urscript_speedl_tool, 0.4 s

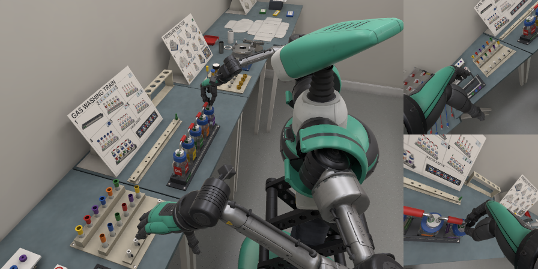R 19 748 1188, 0 100 -1, -77 1 63, 5, tips 15 35 124, 24 55 126, 6 57 126, -10 42 60, -21 40 55. L -74 610 415, 1 100 0, 86 -1 -50, 96, tips 15 12 123, 21 -106 124, 4 -106 125, -13 -107 122, -28 -104 102. Base. Camera 908, -1 62 79, 100 2 0

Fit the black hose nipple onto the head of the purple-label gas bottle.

speedl(in_tool([0.000, 0.000, 0.000, 0.00, 0.00, 0.00]), a=5) # right
rq_move(226) # right
set_thumb([-0.001, -0.016, 0.002]) # right
set_index([0.002, 0.013, 0.001]) # right
set_middle([-0.002, 0.013, 0.003]) # right
set_ring([0.000, 0.000, 0.000]) # right
set_little([0.000, 0.000, 0.000]) # right
speedl(in_tool([0.000, 0.000, 0.000, 0.00, 0.00, 0.00]), a=5) # left
rq_move(0) # left
set_thumb([0.000, 0.000, 0.000]) # left
set_index([0.000, 0.000, 0.000]) # left
set_middle([0.000, 0.000, 0.000]) # left
set_ring([0.000, 0.000, 0.000]) # left
set_little([0.000, 0.000, 0.000]) # left
set_base([0.000, 0.000, 0.000])
